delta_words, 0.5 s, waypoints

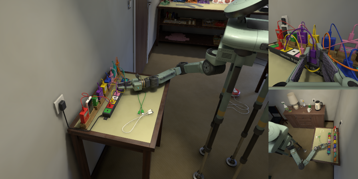R -100 811 1160, -98 4 -20, -20 -1 98, 18. Base. Camera 872, 0 58 81, 100 0 0

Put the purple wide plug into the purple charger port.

R down 15 tipright 1 close 18 B500500500
